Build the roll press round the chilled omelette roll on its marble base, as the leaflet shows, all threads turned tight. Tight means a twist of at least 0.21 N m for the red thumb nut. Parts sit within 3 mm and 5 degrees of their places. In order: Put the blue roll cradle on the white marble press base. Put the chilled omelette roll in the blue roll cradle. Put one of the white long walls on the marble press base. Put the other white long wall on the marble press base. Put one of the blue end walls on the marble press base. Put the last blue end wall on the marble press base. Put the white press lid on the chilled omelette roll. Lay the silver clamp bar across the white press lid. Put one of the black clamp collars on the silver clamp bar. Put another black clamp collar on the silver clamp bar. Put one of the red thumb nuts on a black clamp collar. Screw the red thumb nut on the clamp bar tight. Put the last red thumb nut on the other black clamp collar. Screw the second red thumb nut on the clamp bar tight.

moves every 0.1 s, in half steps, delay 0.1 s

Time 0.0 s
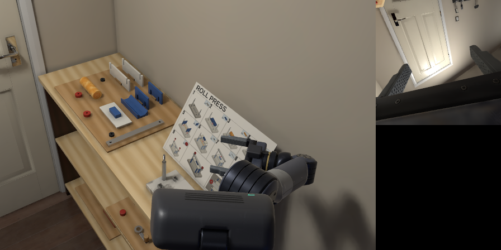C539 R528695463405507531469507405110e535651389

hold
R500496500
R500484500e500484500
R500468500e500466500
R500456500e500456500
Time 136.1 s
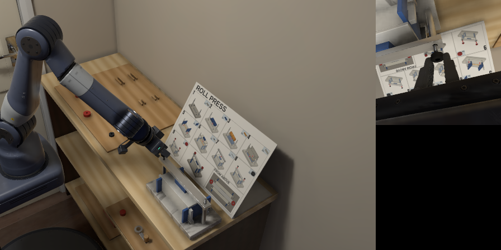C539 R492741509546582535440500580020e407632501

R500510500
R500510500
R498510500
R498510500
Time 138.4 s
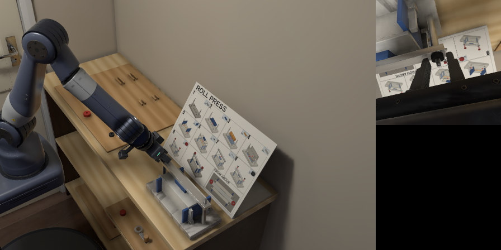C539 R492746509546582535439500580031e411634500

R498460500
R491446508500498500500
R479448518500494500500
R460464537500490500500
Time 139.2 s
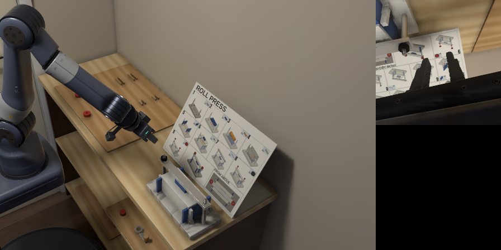C539 R478735522541582539430500572031e395627505

R423520572500480500500
R425526570500480500500
R425532570500480500500
R428538567502480500500
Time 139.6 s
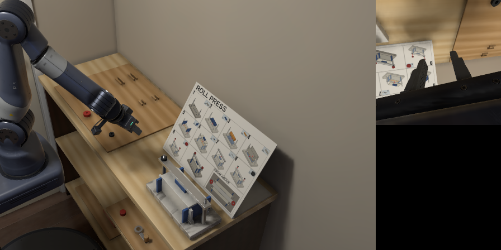C539 R461740538535582544421501561044e388625509

R430544565502482502500
R430548565502482502500
R433548562502482500500
R435550560502482500500
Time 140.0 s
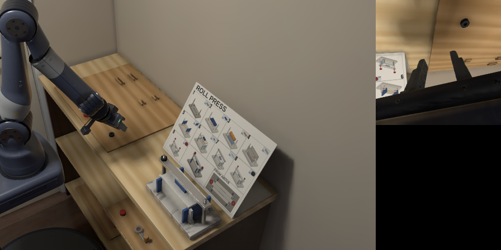C539 R446750552529582549413500550044e391626514

R439550557502482500500
R454546542502486500500
R470544525502492500500
R488530512502496500500
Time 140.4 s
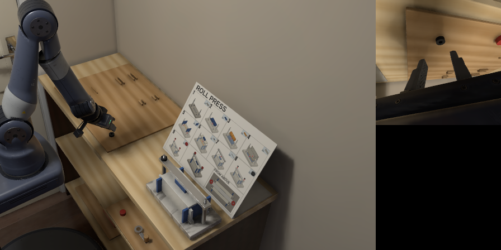C539 R434760563523582553408500540044e401630523

R496512503
hold
R500500498
hold
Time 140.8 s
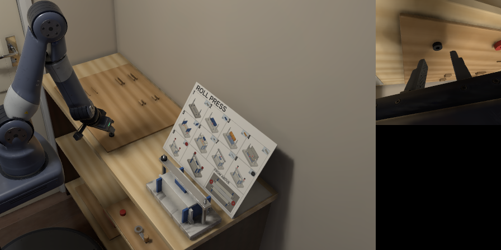C539 R433763564523581554408500539044e406632526

hold
R503508506
R506522513
R509530519
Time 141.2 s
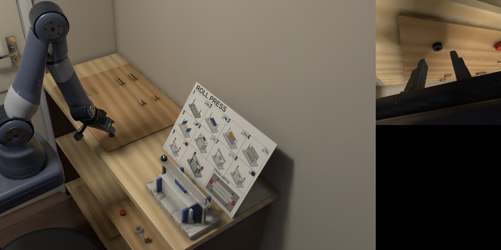C539 R434765565523581554408500539044e407633527

R510532521
R508530521
R507526517
R506520513
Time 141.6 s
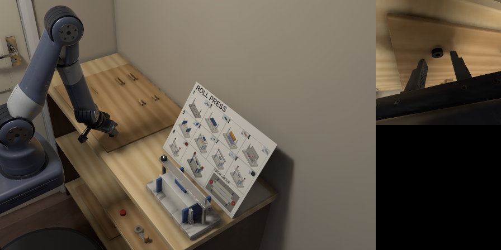C539 R436772570523581553408500539044e415639534

R504514510
R503508506
hold
hold
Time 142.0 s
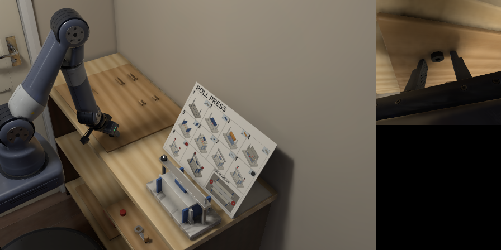C539 R437775572523581553408500539044e418642537

R498498498500500500460
R498498498500500500460
R500500498500500500460
R500500498500500500466
hold
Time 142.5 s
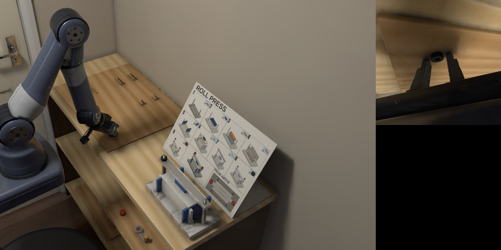C539 R436775571523581553408500539025e418642537

hold
hold
hold
R506482489500502500500
R514466475500506500500
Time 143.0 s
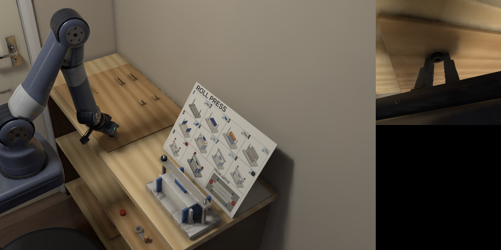C539 R436775571523581553408500539020e418642537

R524462451500512500500
R535464431500516500500
R541462418500520500500
R542462414500522500500
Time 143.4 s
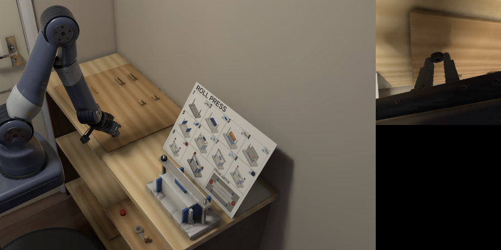C539 R442767562527581552411500546020e413636526

R546462413498522500500
R546462413498520500500
R546460413500520500500
R546460413500522498500
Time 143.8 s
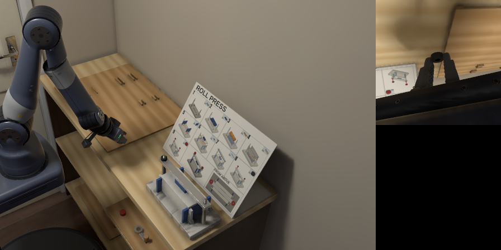C539 R451759543534582547420500559020e405630513

R546460413498522498500
R546462415498522500500
R551464416500522500500
R557464415500522500500
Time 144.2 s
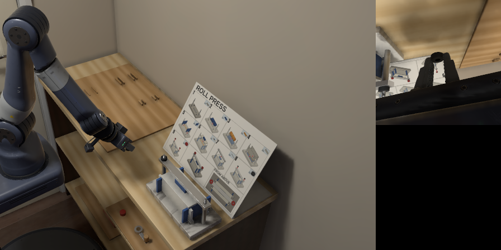C539 R461750524541582541430500571020e398627505

R559470419500522500500
R564472420500522500500
R568476424498522500500
R572476425498522500500
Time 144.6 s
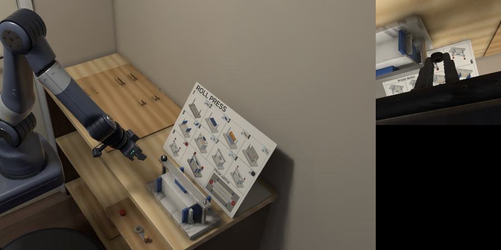C539 R474743506547581534443499582020e397628500

R575482430500522500500
R580484432500522498500
R582486431500522498500
R580486434500520500500
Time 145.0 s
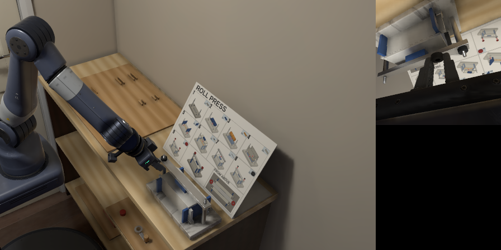C539 R490739490552582525457499590020e404631496

R578486434500520500500
R578486436498522498500
R580486436498522498500
R578486436500520498500
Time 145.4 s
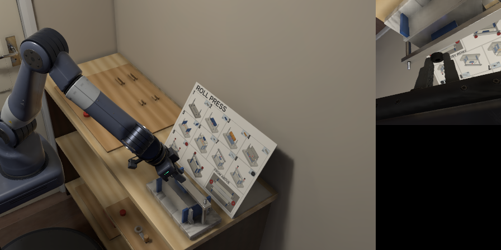C539 R508736475555582517472499596020e413636491

R573488439500520498500
R560494449500518498500
R537512469
R514526487500504500500
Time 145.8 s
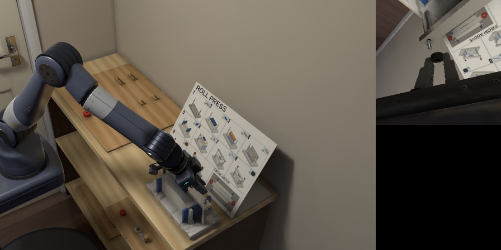C539 R524735462557582509486499599020e423644486

R502520498
hold
hold
hold
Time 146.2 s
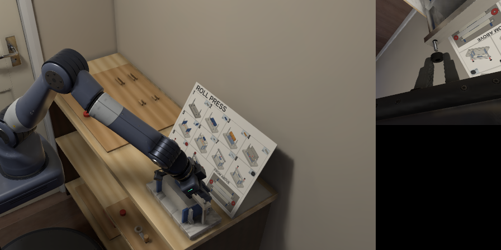C539 R526739460557582508488499599020e426646485

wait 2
R498502502
R498508500
R498510500
R498506500
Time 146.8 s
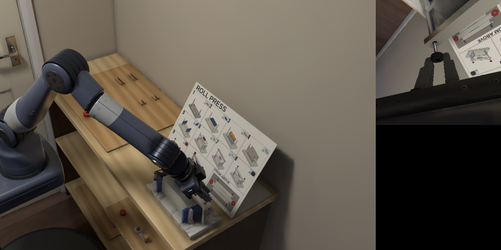C539 R526740460557582508487499599020e426647485

R498504502
R498506502
R498508500
R498510500
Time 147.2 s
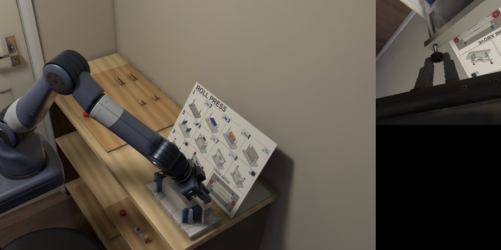C539 R526741461557582508487499599020e426647484

R498512500
R498510500
R498510500
R498508500
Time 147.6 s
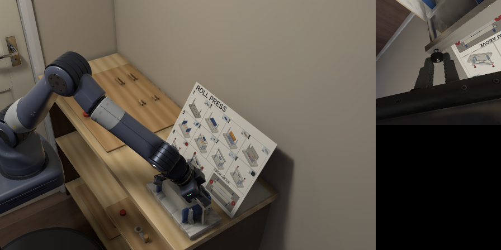C539 R526744460557582508487499599020e427648484

R498508500
R498508500
R498506500
R498504502
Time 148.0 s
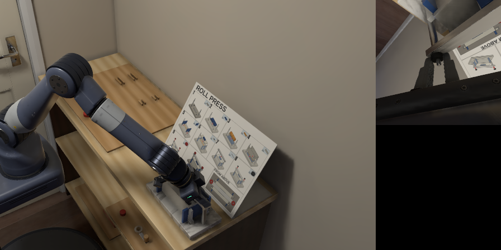C539 R525746460557582508488499599020e428649484

hold
hold
R498500500
R498498500500500500511
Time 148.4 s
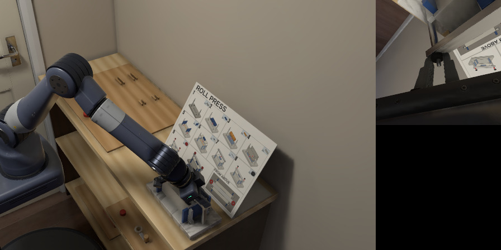C539 R525746460557582508488499599020e428649484

hold
hold
hold
R500494502
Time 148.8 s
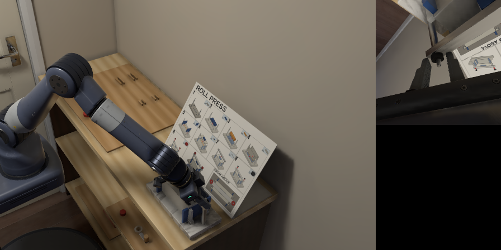C539 R525746460557582508488499599031e428649484

R500476502
R496454503498498500500
R486442515494492501500
R475444531492486501500
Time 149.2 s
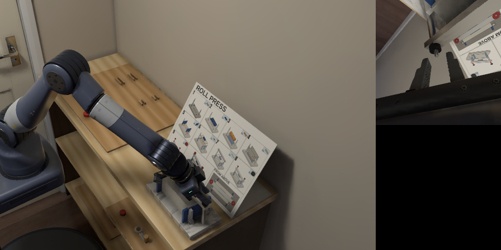C539 R525740461557582507486501599031e426647484

R456464554489480504500
R441480573483474505500
R434490586481470505500
R432492589481468507522
